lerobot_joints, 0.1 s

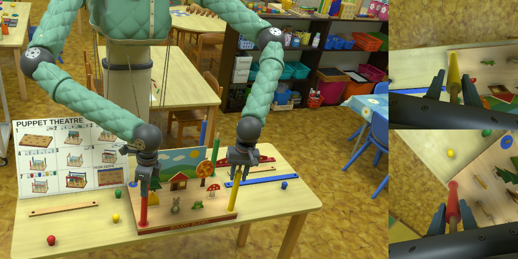R joints 63 26 -76 68 -113 82 160, 930 -151 197, 0 0 -100, -88 48 0, 26. L joints 74 29 -97 66 82 -71 -160, 942 194 199, 0 0 -100, -34 -94 0, 34. Torso joints 911. Camera 1790 -391 1006, -77 35 -53, 35 93 11
{"right_j1.pos": 62.9, "right_j2.pos": 26.1, "right_j3.pos": -76.4, "right_j4.pos": 68.3, "right_j5.pos": -113.3, "right_j6.pos": 81.5, "right_j7.pos": 159.8, "right_grip.pos": 24, "left_j1.pos": 74.1, "left_j2.pos": 28.5, "left_j3.pos": -96.5, "left_j4.pos": 66.4, "left_j5.pos": 82.0, "left_j6.pos": -71.1, "left_j7.pos": -160.0, "left_grip.pos": 30, "t1.pos": 910.6}

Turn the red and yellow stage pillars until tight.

{"right_j1.pos": 63.0, "right_j2.pos": 26.1, "right_j3.pos": -76.4, "right_j4.pos": 68.3, "right_j5.pos": -113.2, "right_j6.pos": 81.6, "right_j7.pos": 159.6, "right_grip.pos": 34, "left_j1.pos": 74.1, "left_j2.pos": 28.5, "left_j3.pos": -96.5, "left_j4.pos": 66.4, "left_j5.pos": 82.1, "left_j6.pos": -71.1, "left_j7.pos": -160.0, "left_grip.pos": 35, "t1.pos": 910.7}
